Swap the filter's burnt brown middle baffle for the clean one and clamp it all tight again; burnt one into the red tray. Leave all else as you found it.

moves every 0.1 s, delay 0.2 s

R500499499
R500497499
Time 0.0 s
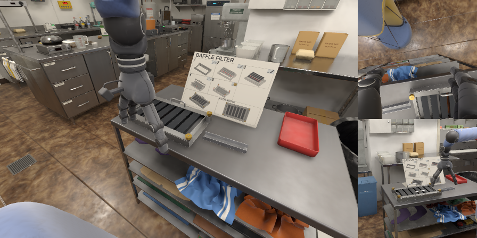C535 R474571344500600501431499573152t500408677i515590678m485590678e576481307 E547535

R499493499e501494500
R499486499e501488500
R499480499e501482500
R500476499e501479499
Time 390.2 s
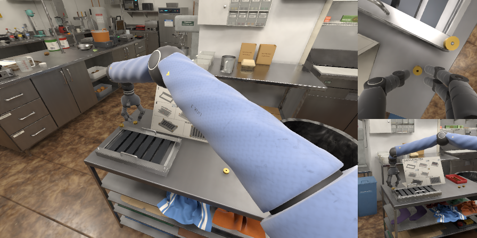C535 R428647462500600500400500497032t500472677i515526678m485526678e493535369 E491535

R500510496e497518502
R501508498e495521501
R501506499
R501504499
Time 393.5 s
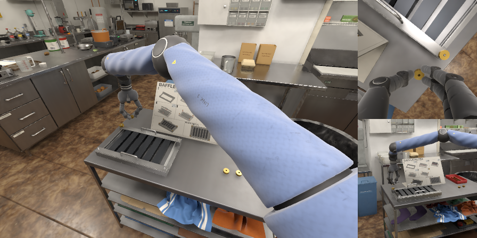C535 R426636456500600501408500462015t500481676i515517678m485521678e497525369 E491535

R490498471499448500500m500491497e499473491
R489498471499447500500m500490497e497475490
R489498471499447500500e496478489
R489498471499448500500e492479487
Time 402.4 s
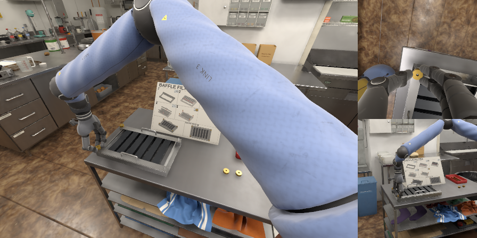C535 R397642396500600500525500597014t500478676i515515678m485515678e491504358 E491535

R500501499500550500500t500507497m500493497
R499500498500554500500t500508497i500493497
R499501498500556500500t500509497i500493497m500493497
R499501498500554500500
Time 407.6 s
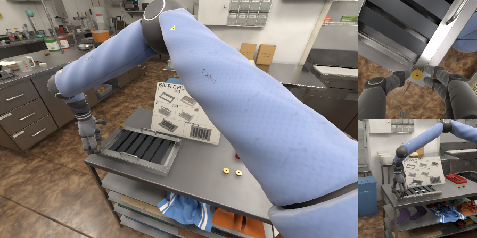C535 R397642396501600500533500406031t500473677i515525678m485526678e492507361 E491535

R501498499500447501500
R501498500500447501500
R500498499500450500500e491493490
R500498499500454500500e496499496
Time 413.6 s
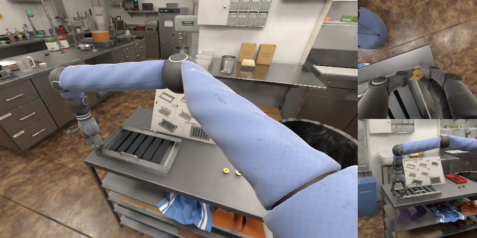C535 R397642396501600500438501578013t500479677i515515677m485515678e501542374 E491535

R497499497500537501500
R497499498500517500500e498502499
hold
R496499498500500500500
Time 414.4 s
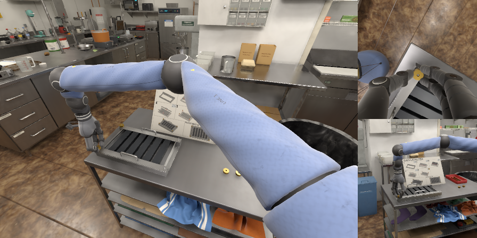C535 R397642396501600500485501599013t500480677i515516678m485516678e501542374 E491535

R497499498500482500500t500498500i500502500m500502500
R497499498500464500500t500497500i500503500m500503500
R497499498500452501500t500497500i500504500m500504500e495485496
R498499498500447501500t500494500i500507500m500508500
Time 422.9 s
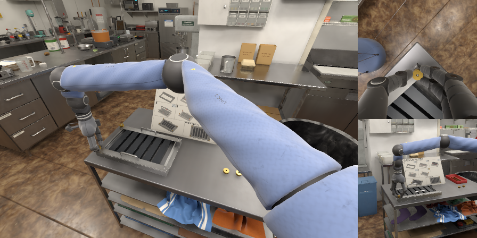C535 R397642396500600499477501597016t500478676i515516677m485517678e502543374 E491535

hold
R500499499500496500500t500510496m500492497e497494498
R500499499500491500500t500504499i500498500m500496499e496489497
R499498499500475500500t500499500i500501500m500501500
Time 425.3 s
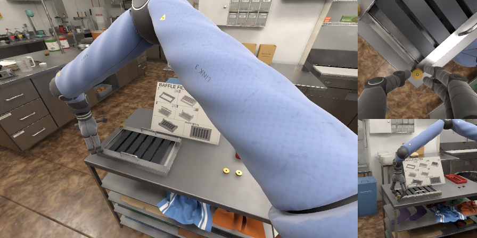C535 R397642396500600500551500414029t500473676i515525678m485525678e489502356 E491535

R501498499500456500500e498501499
R501499499500457500500e501505503
R501499499500457500500e502505504
R500499499500457500500e499503501
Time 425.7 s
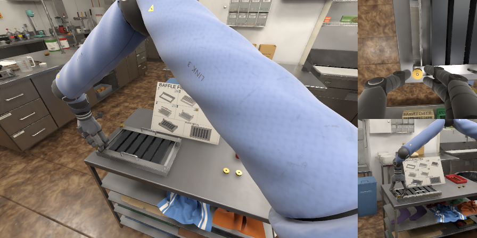C535 R397642396500600500596500473029t500473676i515525678m485525678e486497353 E491535

R500498499500457500500e498503500
R500498499500457500500e499504502
R501499499499457500500e500505503
R500499499499456500500e499505502
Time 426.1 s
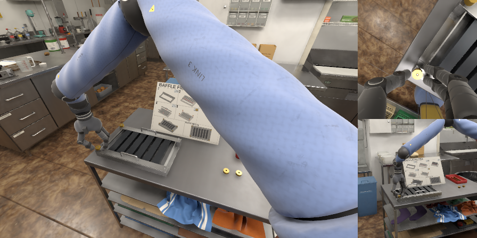C535 R397642396500600500596500527029t500473676i515525678m485525678e486497352 E491535

R500499499500456500500e498504500
R500498499500457500500e499503500
R500498499500457500500e500504502
R500499499500457500500e500505503
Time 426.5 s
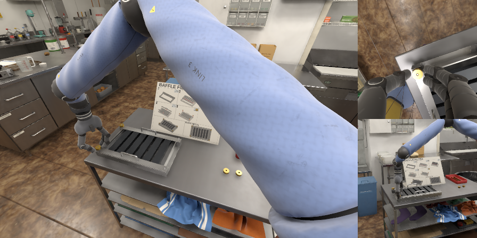C535 R397642396500600500556500583029t500473676i515525678m485525678e486497352 E491535

R500499499500457500500e498502500
R500499499500469500500
R500499499500486500500
hold
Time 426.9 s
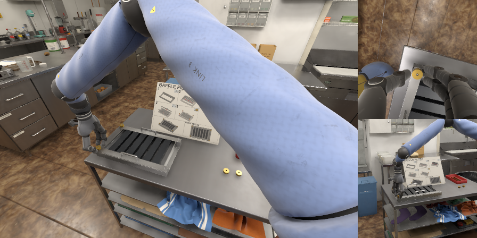C535 R397642396500600500498500600029t500473676i515525678m485525678e486497352 E491535

hold
R501498499t500501500i500498500m500499500
R500498499500501501500t500504500i500495500m500495500
R500498498t500504500
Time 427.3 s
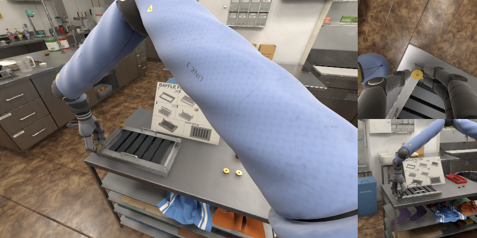C535 R397642396500600500492500600029t500473676i515525678m485525678e486497352 E491535

R500498498500501500500t500504500i500495500m500495500
R501498499500502500500t500504500i500495500m500495500
R500499499500503500500t500499500i500495500m500495500
R501499500500505500500t500499500i500495500m500495500
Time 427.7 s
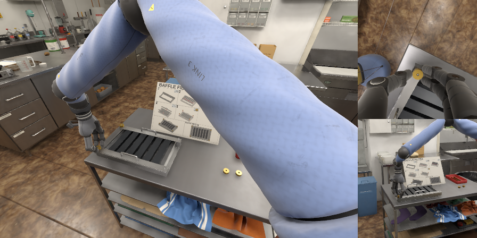C535 R397642396500600500493500600019t500477677i515519678m485520678e486497352 E491535

R500499499500509500500t500501500i500499500m500499500e503511508
R500499499500522500500t500507499i500498499m500497499e511522518
R500500498500535500500t500511497i500496498m500495498
R501500499500546500500i500493497m500492497
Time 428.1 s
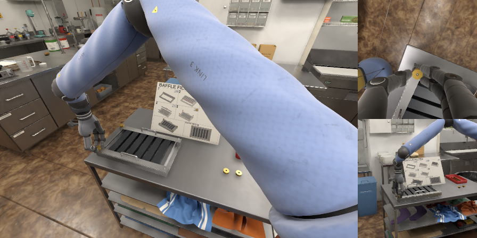C535 R397642396500600500510500599017t500478677i515516678m485518679e489500356 E491535

R500499499500553500500t500509496i500493497m500492497
R500500499500557499500t500510496i500492497m500492497
R501499499500557499500
R501499499500556499500
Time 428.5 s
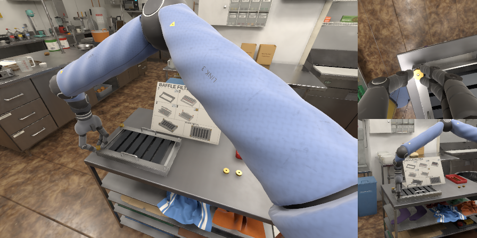C535 R397642396499600500574501567013t500480676i515515678m485517678e494510363 E491535

R501500498501555500500
R501499498501550500500
R501499498500547500500e503518507
R500500498499546499500
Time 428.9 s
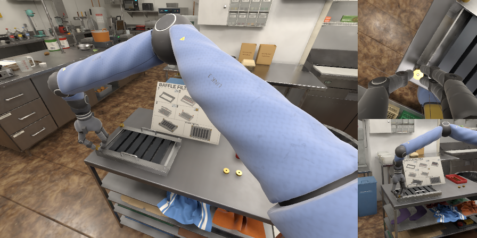C535 R397642396499600501600501495013t500479676i515515677m485516678e499519368 E491535

R500499498500549499500
R500499497500552500500e501520506
R500499497500553500500
R500499498500553500500
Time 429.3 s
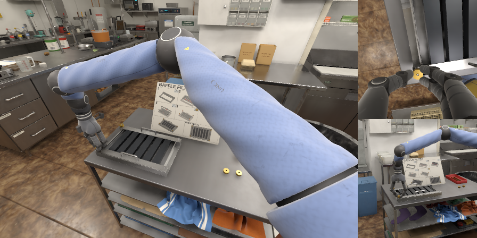C535 R397642396500600500573500432013t500479676i515515677m485516677e500526371 E491535

R500499497500552500500
R499499497500552500500
R499499497500552500500
R499499497500552500500e498517502
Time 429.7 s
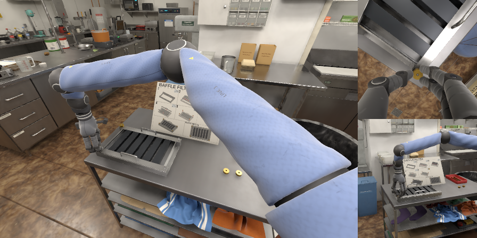C535 R398642396500600500514500401013t500479676i515514677m485516677e501532373 E491535

R498500497499551500500
R498499498499550500500
R498499498500549500500e498511500
R498499498500549500500e497504499
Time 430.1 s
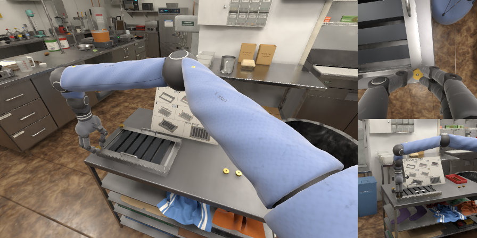C535 R398642396500600500443500418013t500479676i515514677m485516677e502540374 E491535

R498499498500550500500e498502499
R498499498500550500500e497503499
R498499498500550500500e498501499
R498499498500549500500e498501499
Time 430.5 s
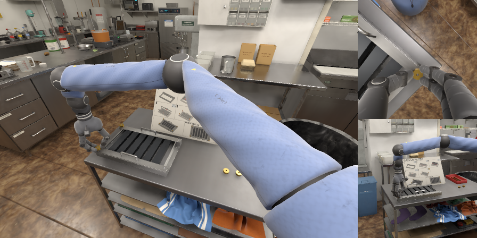C535 R398642396500600500401500484013t500479676i515514677m485516677e502542374 E491535

R498499498500550500500e498501499
R498499498500549500500e498502499
R499499499500549500500e500503500
R499499499500550500500e500503500
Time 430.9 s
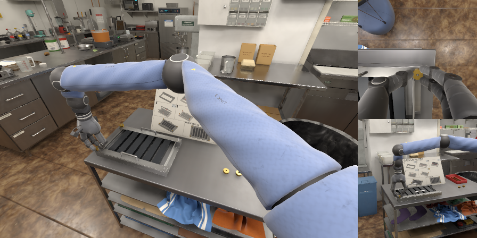C535 R398642396500600500415501553013t500479676i515514677m485516677e502542374 E491535

R499499499500551500500e500502500
R499499499500548500500e498500499
R499499499501533500500
R499499499501514500500
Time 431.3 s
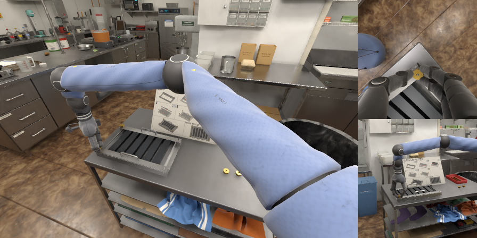C535 R398642396500600499471501596013t500479676i515514677m485516677e502542374 E491535

hold
hold
R500499499500497500500t500507498i500497499m500497499e499497499
R500499499500492500500t500501500i500499500m500499500e498492498
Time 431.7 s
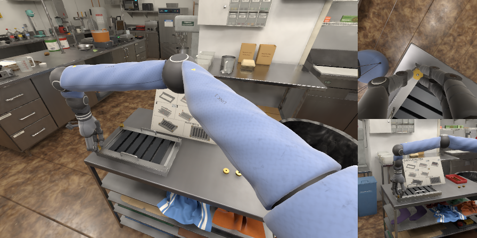C535 R397642396500600500483500599013t500479676i515514677m485516677e502542374 E491535

R499499499500475500500t500499500i500501500m500501500
R499499499500458500500t500498500i500502500m500503500
R499499499500450500500t500496500i500504500m500504500e497485496
R500499498500449500500t500495500i500508500m500508500
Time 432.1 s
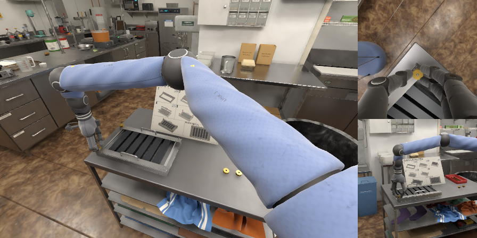C535 R397642396500600500451500587017t500477677i515516678m485517678e501537374 E491535

R500499498500448500500t500495499i500508500m500508500
R500499499500447500500t500497500m500505500e495483494
R500499499500446500500t500501500i500503500
R500498500500446500500
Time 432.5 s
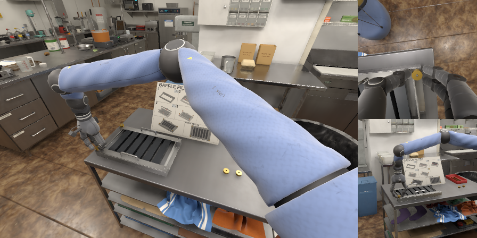C535 R397642396500600500405500531030t500471676i515524678m485525678e500530372 E491535

R500498499500447500500t500501500i500501500e495483493
R500498499500447500500
R500498499500446500500e492479490
R500498499500444500500
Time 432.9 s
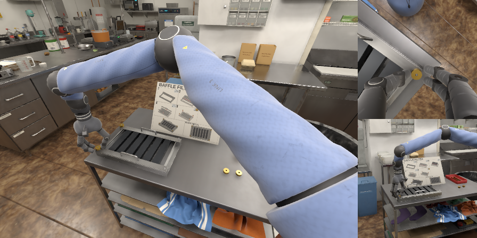C535 R397642396500600500410500456030t500473676i515525678m485525678e498521368 E491535

R501498499500444500500
R501499499500443500500e490480487
R500498499500444500500
R500497499500445500500
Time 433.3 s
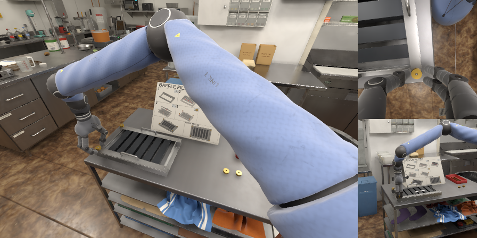C535 R397642396501600500462500408030t500473677i515525678m485525678e495514365 E491535

R501498500500444501500e488480485
R501499499499444501500
R501498499500452500500
R500498499500473500500
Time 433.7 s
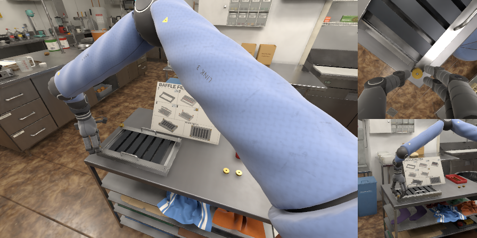C535 R397642396500600500540500408030t500473677i515525678m485525678e490504358 E491535

hold
R501498500500499501500
hold
hold
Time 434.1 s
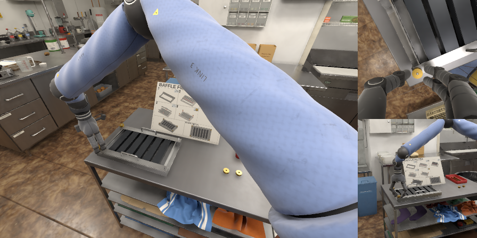C535 R397642396500600500569500428030t500473677i515525678m485525678e488499354 E491535

R500499500t500505500i500496500m500496500
R499500501500501500500e499509504
Rt500505500i500496500m500496500e500509505
R500499500500502500500t500505500i500496500m500496500
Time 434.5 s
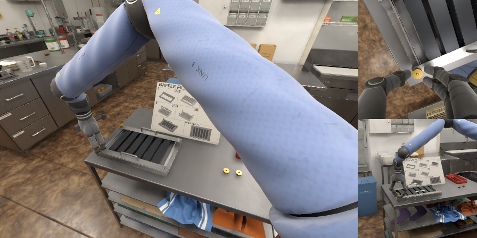C535 R397642396500600500569500427024t500476676i515523678m485523678e488500355 E491535

R500498499500502500500t500505500i500496500m500496500
R500499498500503500500t500499500i500496500m500496500
R500499499500505500500t500501499i500501500m500499500
R501499499500509500500t500509497i500496498m500495498
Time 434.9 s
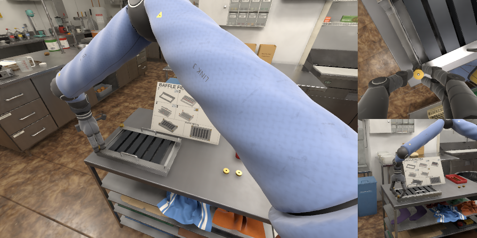C535 R396642396500600500566500425018t500479677i515519678m485520678e489501356 E491535

R500499499500521500500t500517494i500491496m500491496
R500499499500535500500t500517493i500488496m500488495
R501499498500546500500t500517493i500488496m500489496
R501499498500553500500t500517492i500487495m500489496e508524515
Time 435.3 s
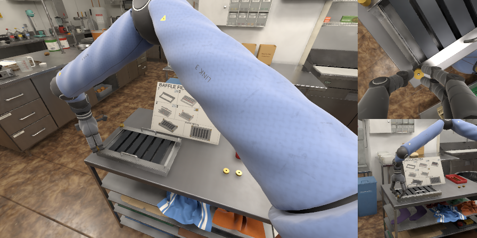C535 R397642397500600500542500409013t500482676i515518677m485517677e491505359 E491535

R500499498500555499500
R499499497500556499500
R499499497500556500500t500517493e506527513
R499499498500556500500
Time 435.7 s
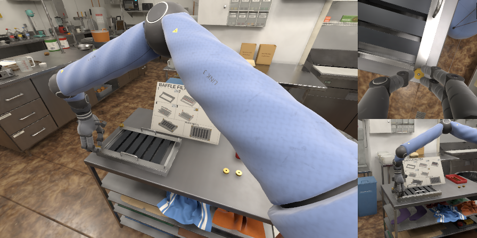C535 R397642397500600500476500403013t500482676i515518677m485517677e494511363 E491535

R498499498500557500500
R498499498500556500500e503526509
R497499498500554500500
R497499499500555500500e501523506
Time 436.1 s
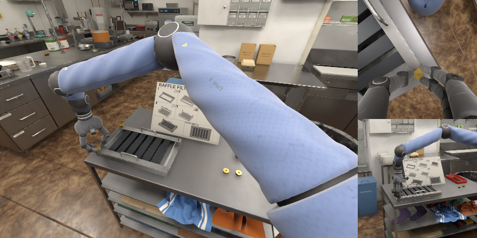C535 R398642397500600500413500450013t500481676i515517677m485516677e498521369 E491535

R497499499500554500500
R497499500500553500500
R497500500500552501500e500519504
R497499501501553501500i500490496m500492497
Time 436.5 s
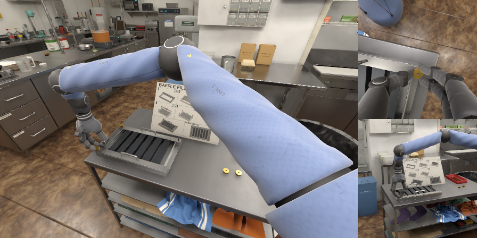C535 R398642396501600499406501534013t500481676i515516677m485515676e500532373 E491535

R497499501501553500500
R497499501500552500500
R497499501500540500500e499513501
R498499502501520501500
